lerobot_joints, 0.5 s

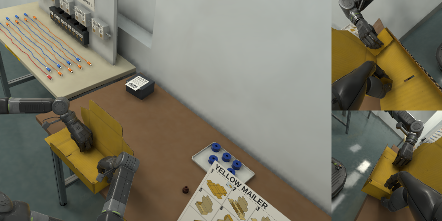R joints 45 30 -50 85 80 -71 -52, 466 -89 43, 0 3 -100, 5 100 3, 31, tips 14 30 123, 21 74 125, 4 77 125, -12 76 122, -28 75 109. L joints 43 35 -52 85 80 -60 -57, 489 123 18, 14 -3 -99, -12 99 -5, 0, tips 17 -39 123, 20 -51 125, 5 -49 124, -12 -46 120, -27 -48 109. Torso joints 314. Base. Camera -30 -772 1171, 57 49 -66, 72 -68 12
{"right_j1.pos": 45.4, "right_j2.pos": 30.2, "right_j3.pos": -50.0, "right_j4.pos": 84.8, "right_j5.pos": 80.2, "right_j6.pos": -71.2, "right_j7.pos": -52.4, "right_grip.pos": 32, "right_thumb_x.pos": 14.5, "right_thumb_y.pos": 29.8, "right_thumb_z.pos": 123.3, "right_index_x.pos": 21.0, "right_index_y.pos": 73.9, "right_index_z.pos": 125.2, "right_middle_x.pos": 3.7, "right_middle_y.pos": 76.9, "right_middle_z.pos": 125.0, "right_ring_x.pos": -12.4, "right_ring_y.pos": 76.4, "right_ring_z.pos": 121.8, "right_little_x.pos": -27.8, "right_little_y.pos": 74.8, "right_little_z.pos": 109.3, "left_j1.pos": 43.5, "left_j2.pos": 35.4, "left_j3.pos": -52.4, "left_j4.pos": 84.6, "left_j5.pos": 80.0, "left_j6.pos": -59.5, "left_j7.pos": -57.0, "left_grip.pos": 0, "left_thumb_x.pos": 16.6, "left_thumb_y.pos": -38.6, "left_thumb_z.pos": 122.9, "left_index_x.pos": 19.7, "left_index_y.pos": -50.5, "left_index_z.pos": 125.5, "left_middle_x.pos": 4.8, "left_middle_y.pos": -49.0, "left_middle_z.pos": 123.6, "left_ring_x.pos": -12.2, "left_ring_y.pos": -46.5, "left_ring_z.pos": 120.2, "left_little_x.pos": -26.6, "left_little_y.pos": -48.3, "left_little_z.pos": 108.7, "t1.pos": 313.9, "forward.pos": 0.0, "left.pos": 0.0, "turn_left.pos": 0.0}

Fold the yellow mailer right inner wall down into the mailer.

{"right_j1.pos": 45.4, "right_j2.pos": 30.7, "right_j3.pos": -49.6, "right_j4.pos": 84.6, "right_j5.pos": 80.9, "right_j6.pos": -71.6, "right_j7.pos": -53.1, "right_grip.pos": 6, "right_thumb_x.pos": 16.9, "right_thumb_y.pos": 45.7, "right_thumb_z.pos": 118.9, "right_index_x.pos": 20.2, "right_index_y.pos": 60.9, "right_index_z.pos": 123.1, "right_middle_x.pos": 3.7, "right_middle_y.pos": 70.1, "right_middle_z.pos": 123.9, "right_ring_x.pos": -12.4, "right_ring_y.pos": 73.3, "right_ring_z.pos": 120.8, "right_little_x.pos": -27.8, "right_little_y.pos": 70.0, "right_little_z.pos": 109.3, "left_j1.pos": 42.9, "left_j2.pos": 34.9, "left_j3.pos": -53.0, "left_j4.pos": 83.4, "left_j5.pos": 79.7, "left_j6.pos": -59.2, "left_j7.pos": -57.7, "left_grip.pos": 0, "left_thumb_x.pos": 19.5, "left_thumb_y.pos": -70.2, "left_thumb_z.pos": 106.2, "left_index_x.pos": 19.3, "left_index_y.pos": -29.9, "left_index_z.pos": 115.4, "left_middle_x.pos": 4.9, "left_middle_y.pos": -43.4, "left_middle_z.pos": 120.6, "left_ring_x.pos": -11.8, "left_ring_y.pos": -44.8, "left_ring_z.pos": 119.3, "left_little_x.pos": -26.3, "left_little_y.pos": -48.6, "left_little_z.pos": 108.9, "t1.pos": 313.5, "forward.pos": 0.0, "left.pos": 0.1, "turn_left.pos": 0.0}
